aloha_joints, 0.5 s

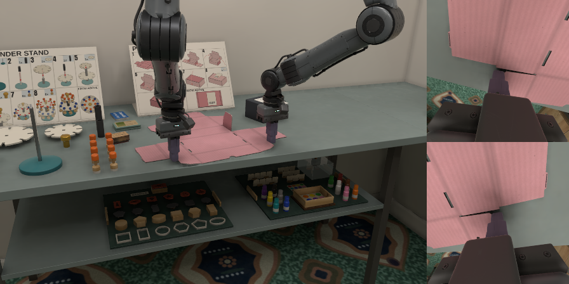R joints -19 9 -20 84 -3 -63 27, 243 -179 17, 0 -1 -100, -3 -100 1, 0. L joints -16 11 -23 82 -6 -63 29, 254 173 17, 0 1 -100, -2 -100 -1, 0. Torso joints 704. Base. Camera -798 576 522, 82 -42 -38, -45 -89 1
[-0.284, 0.186, -0.398, 1.437, -0.101, -1.108, 0.499, 0.00, -0.329, 0.162, -0.354, 1.459, -0.050, -1.102, 0.464, 0.00, 0.704, 0.000, 0.000, 0.000]

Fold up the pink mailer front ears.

[-0.321, 0.187, -0.405, 1.559, -0.101, -1.192, 0.508, 0.00, -0.363, 0.165, -0.367, 1.582, -0.044, -1.187, 0.470, 0.00, 0.704, 0.000, 0.000, 0.000]
